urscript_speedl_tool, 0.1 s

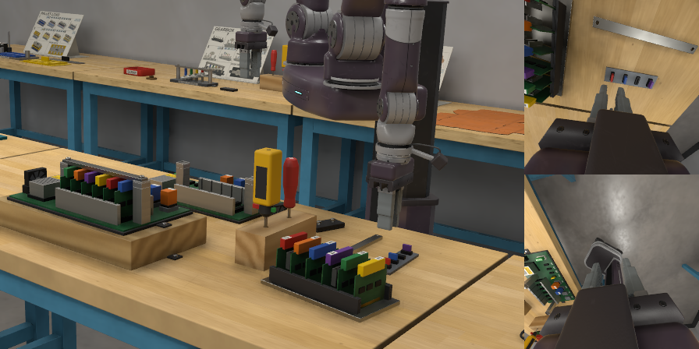R -25 286 2371, 0 100 0, 60 0 80, 40. L 262 454 1478, 0 100 0, 56 0 83, 18. Base. Camera 1415, 1 24 97, 100 -4 0

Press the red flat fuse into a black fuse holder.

speedl(in_tool([0.000, 0.000, 0.000, 0.00, 0.00, 0.00]), a=5) # right
rq_move(147) # right
speedl(in_tool([0.001, -0.002, 0.041, 0.00, 0.00, 0.00]), a=5) # left
rq_move(206) # left
set_base([0.000, 0.000, 0.00])
